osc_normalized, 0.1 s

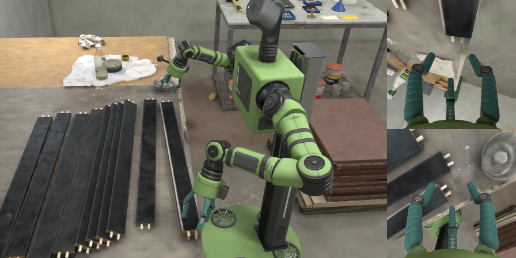R 340 -452 97, 35 -22 -91, -11 -98 19, 70. L 383 397 99, 34 31 -89, -83 -34 -44, 73. Camera 587 1190 1011, -19 -80 -57, -98 21 3

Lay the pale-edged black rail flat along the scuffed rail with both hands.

[0.000, 0.003, -0.005, -0.007, -0.012, -0.006, -1.00, 0.000, 0.003, -0.003, -0.009, 0.001, 0.000, -0.99]
